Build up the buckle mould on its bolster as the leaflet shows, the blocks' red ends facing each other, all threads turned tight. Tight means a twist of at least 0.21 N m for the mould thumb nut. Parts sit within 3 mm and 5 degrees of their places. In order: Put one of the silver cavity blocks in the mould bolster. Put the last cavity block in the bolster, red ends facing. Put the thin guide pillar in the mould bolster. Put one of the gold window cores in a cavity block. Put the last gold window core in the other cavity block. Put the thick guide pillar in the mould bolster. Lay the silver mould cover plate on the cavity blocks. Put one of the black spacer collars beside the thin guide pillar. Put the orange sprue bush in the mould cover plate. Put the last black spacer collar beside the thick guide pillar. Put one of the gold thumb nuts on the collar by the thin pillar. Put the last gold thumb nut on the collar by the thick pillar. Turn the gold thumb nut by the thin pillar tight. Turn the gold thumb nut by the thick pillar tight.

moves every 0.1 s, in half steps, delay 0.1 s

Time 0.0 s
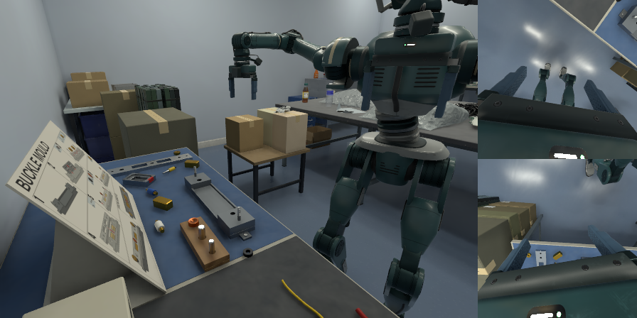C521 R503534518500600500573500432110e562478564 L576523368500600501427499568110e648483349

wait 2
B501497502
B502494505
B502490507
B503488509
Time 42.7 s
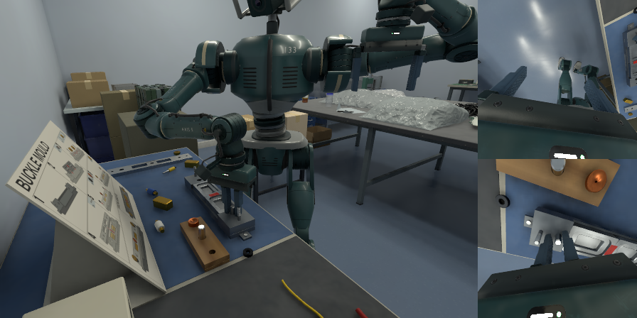C521 R494588383500600500413500549019e436537430 L583516400500600500401500517110e648489426

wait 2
R498480501
R498456501
R490434502
R476428504500500500500
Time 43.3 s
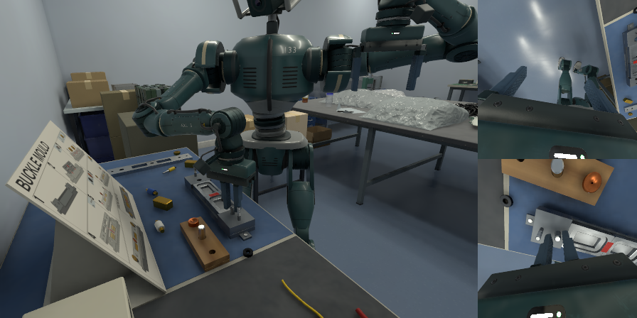C521 R494583383500600500413500550019e436535429 L583516400500600500401500517110e648489426

R445448509
R416472517e434478538
R403486521e427480549
R402486519
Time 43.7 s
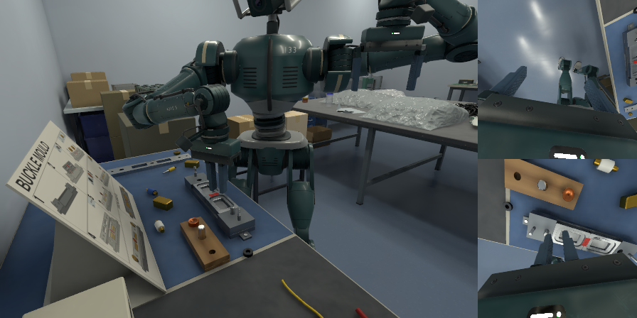C521 R483572385500600500413500550019e427529433 L583516400500600500401500517110e648489426

R402488519
R400488520
R403488521
R403486521
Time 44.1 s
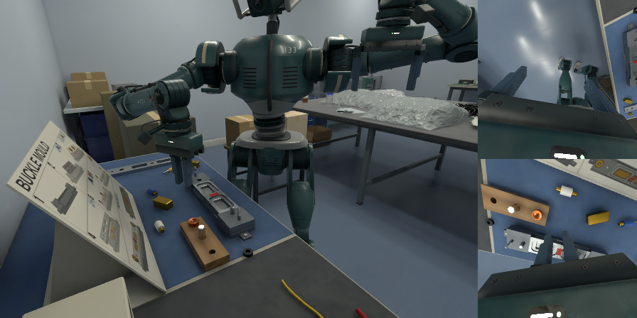C521 R461569389500600500413500550019e413526445 L583516400500600500401500517110e648490426

R402486519
R408488518
R442492511
hold
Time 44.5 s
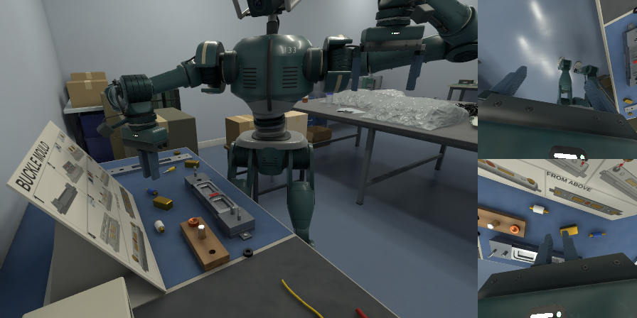C521 R441566393500600500413500550019e404521458 L583516400500600500401500517110e648490426

hold
hold
hold
B501501495
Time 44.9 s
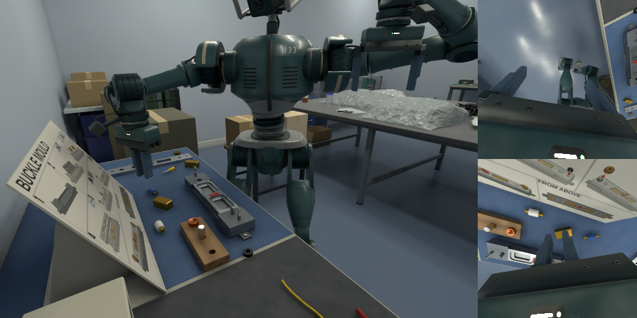C521 R438565394500600500413500550019e403520460 L583516400500600500401500517110e648490426

B502504485
B503507474
B505509464
B506511454
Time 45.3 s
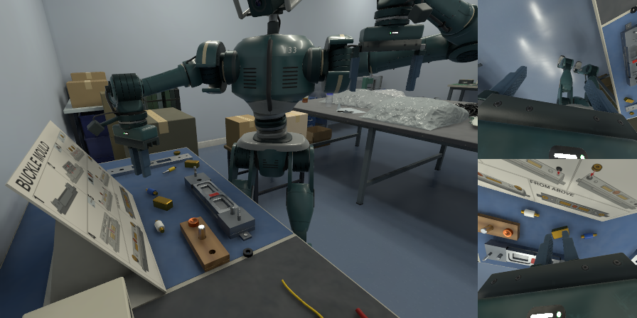C521 R436565397500600500415500553019e403520464 L581516396500600500402500521110e646490420

B508513445
B509515438
B510516432
B510517427
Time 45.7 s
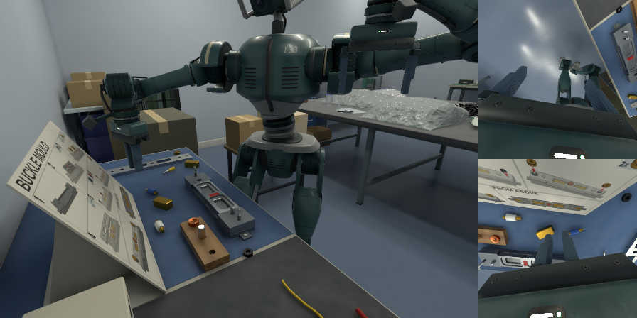C521 R426565409500600500425500566019e405520480 L570516386500600500407500536110e638490399

B510518424
B511519421
B512519421
B512519422
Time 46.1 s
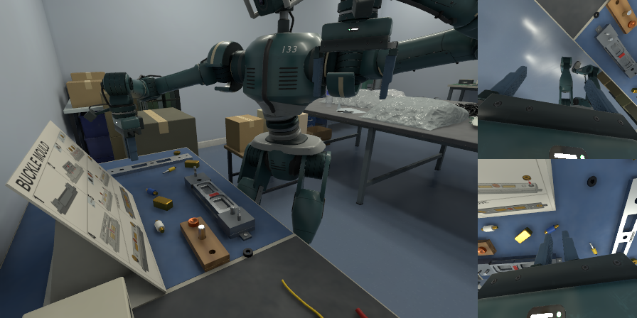C521 R417565429500600500442500581019e412520503 L551516373500600500418500557110e621490371

B511518424
B510517427
B509516433
B508514440
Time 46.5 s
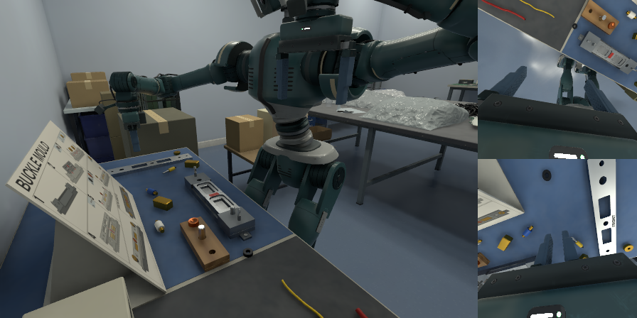C521 R412565450500600500462500593019e425520524 L530516365500600500433500574110e597490347

B507512448
B506510456
B505508465
B503506476
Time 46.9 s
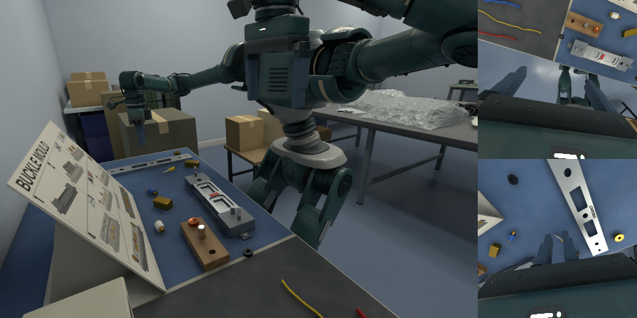C521 R411565466500600500478500598019e436520536 L514516363500600500446500584110e577490334

B502504487
hold
hold
hold
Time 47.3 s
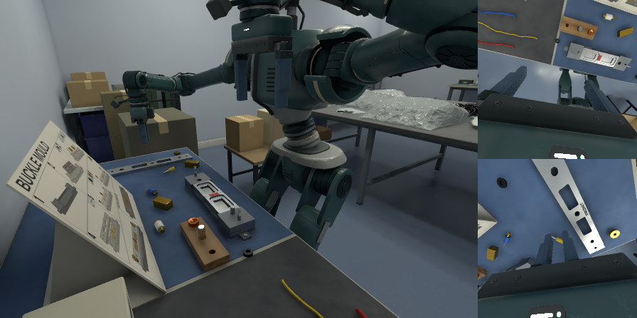C521 R412565470500600500483500598019e440520539 L509516363500600500450500587110e571490330

hold
R500500500
hold
hold
L483516511500484500500
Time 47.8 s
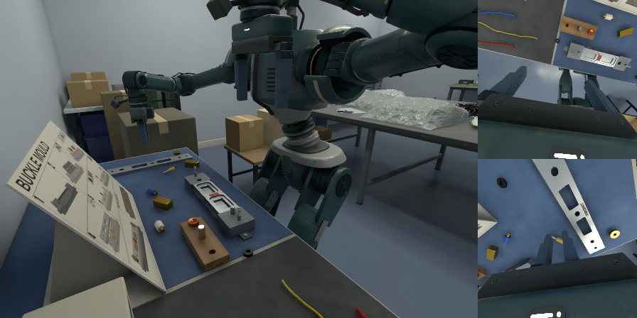C521 R412565470500600500482500598019e439520539 L509516363500600500450500586110e571490330

L466532523500468500460
L457538526500462500460
L457538526500464500460
L459538526500464500460
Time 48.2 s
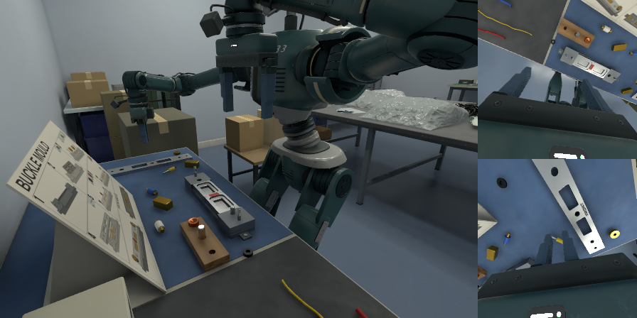C521 R412566470500600500482500598019e440520539 L502522367500600500432500573091e565490330

L461538525501462502462
L461536525501462502500
L459536528500464500500
L458536528500464500500e452496509
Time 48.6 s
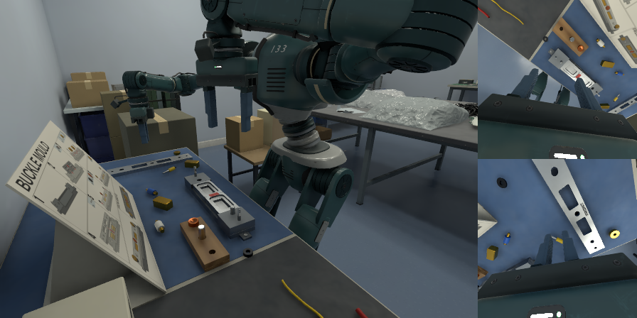C521 R412565470500600500482500598019e440520539 L494530373500600500414500551070e556490331

L459538526499462503500
L461536525499462503500
L461536525501464502500
L459538526500464500500
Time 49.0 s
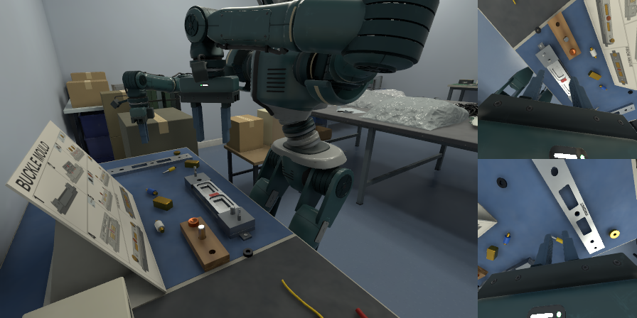C521 R412565470500600500482500598019e439521539 L485538379500600500403500525048e545491333

L459538526500462500500
L459538526501462502500
L459536528501462502500
L459536528500464500500
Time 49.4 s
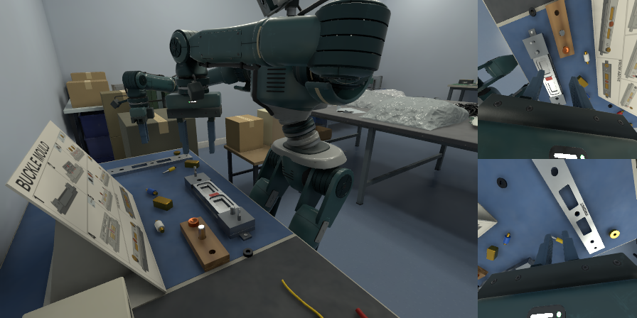C521 R412565470500600500482500598019e439521539 L476547384500600500400500497048e535493336

L459536526500464500500
L459538526499462503500
L459538526499462503500
L461538525501464502500
